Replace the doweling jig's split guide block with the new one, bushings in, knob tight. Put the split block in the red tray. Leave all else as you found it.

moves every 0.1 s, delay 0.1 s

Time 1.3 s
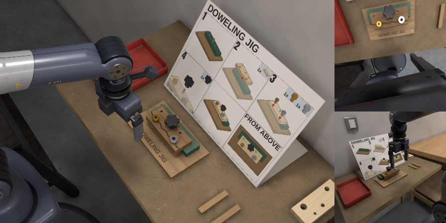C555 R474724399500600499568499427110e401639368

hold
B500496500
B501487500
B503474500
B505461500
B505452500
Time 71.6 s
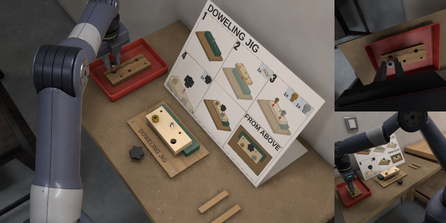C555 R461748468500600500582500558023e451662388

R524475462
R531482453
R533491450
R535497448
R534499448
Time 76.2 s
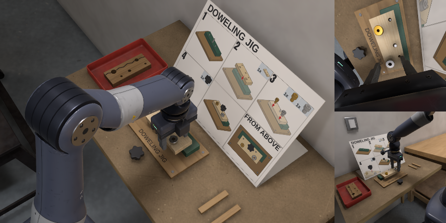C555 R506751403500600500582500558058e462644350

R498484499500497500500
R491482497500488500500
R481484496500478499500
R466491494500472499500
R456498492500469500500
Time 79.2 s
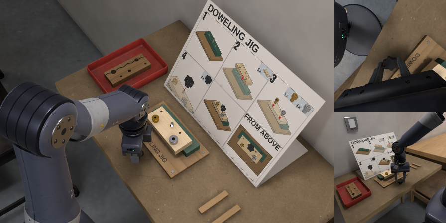C555 R481759398500600500507500600039e452641345

R500482499
R501477501500495500500
R504470502500485500500
R513466508500477500500
R528467519500474500500
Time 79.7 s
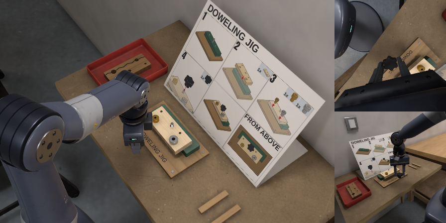C555 R483745399500600500487500599039e449640338

R540476528500472500500
R545491530500472500500
R539503526500473500500
R526510517500475499500
R514510509501482499500
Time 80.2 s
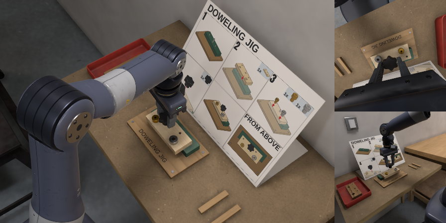C555 R503741414500600499440500580039e460644352

R505507503
R501504500
hold
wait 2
R500500499
R500502499500499500500
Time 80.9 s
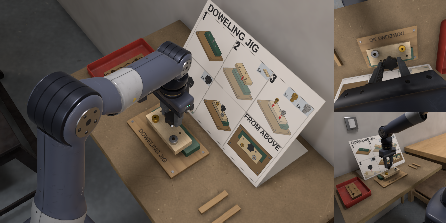C555 R504743415500600500435500576039e462645354

R500503499
R500504499
R500504499
R500504499
R500499499
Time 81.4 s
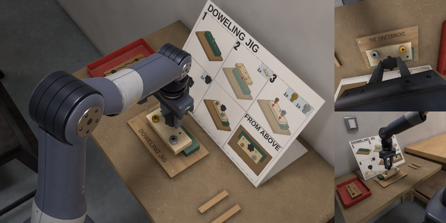C555 R504745415500600500434500575039e462645354

hold
hold
R500500500
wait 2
R500499499
R500498499
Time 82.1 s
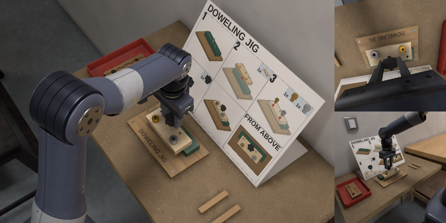C555 R504745415500600500434500575039e462646354

R500497499
hold
R500500500
R500501500
R500502500
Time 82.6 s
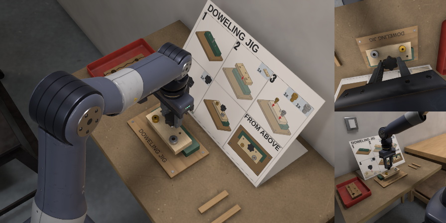C555 R504745415500600500434500575039e462646355

R500503499
R500504499
R500504499
R500503499
hold
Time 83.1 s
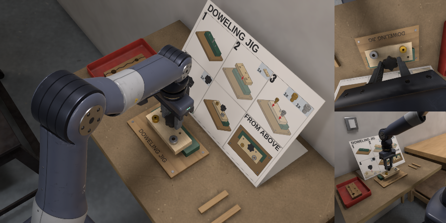C555 R505747415500600500434500575039e463646355

hold
R500501500500525500500
R500501500500550500500
R500501500500559500500
R500501500500559500500
R500501500500560501500
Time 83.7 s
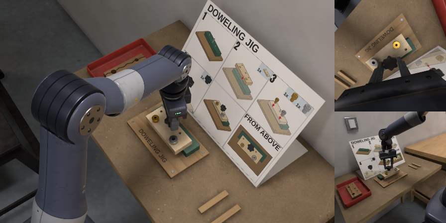C555 R505747415500600500498500600039e463646355

R500501500500559501500
R500501500500560501500
R500501500500560501500
R500501500500559501500
R500501500500559501500
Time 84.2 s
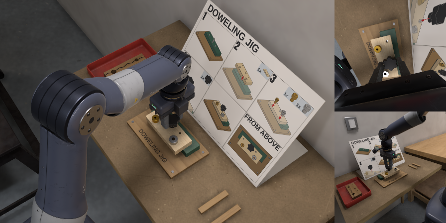C555 R505747415501600500589500545039e463646355

R500501499501559501500
R500501499501559501500
R500501499500561501500
R500501499500560501500
R500501499501560501500
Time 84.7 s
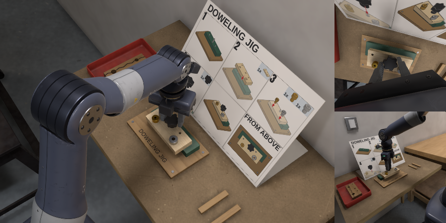C555 R505747415501600500580499440039e463646355

R500501499501560501500
R500501499501561502500
R500501499501559501500
R500501499501560501500
R500501499501559501500
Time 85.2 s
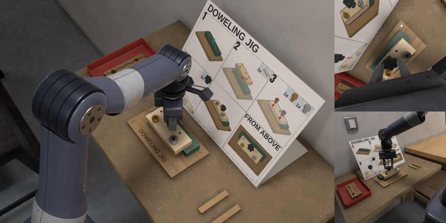C555 R505747415500600499480499402039e463646356

R499501499501559500500
R499501499501561500500
R499501499501560500500
R500501499501559500500
R500501500501559500500
